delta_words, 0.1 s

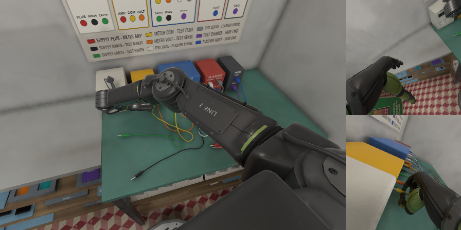R -101 540 513, 21 91 36, 93 -31 22, 0, tips 19 35 107, 19 54 108, 7 46 63, -10 44 55, -22 41 51. L -434 318 35, 1 100 0, 49 0 -87, 96, tips 15 12 123, 21 -106 124, 4 -106 125, -13 -107 122, -28 -104 102. Base. Head -29 50. Camera 576, 0 76 65, 100 0 0

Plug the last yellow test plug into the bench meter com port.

R right 2 up 2 away 3 ccw 1t504521487i504481485m500500500r499500500l501501500 L right 0 tipaway 0 B500500500
